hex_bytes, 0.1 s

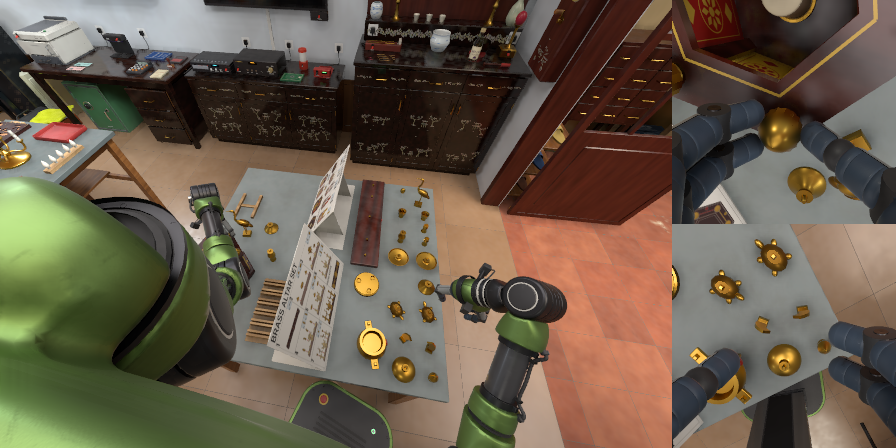R 315 674 244, 10 99 14, 84 0 -55, 53, tips 0 -36 145, 12 35 146, -12 34 146. L -426 834 584, 16 98 -13, -73 21 65, 21, tips 0 19 146, 12 -20 147, -12 -19 147. Base. Head 28 53. Camera 1820, 0 80 60, 100 0 0

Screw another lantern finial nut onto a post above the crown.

80080080080080080093A8008008008008008008008008008058007FF80176C54CC4B8008128018008008008007EA7FA800800800800800
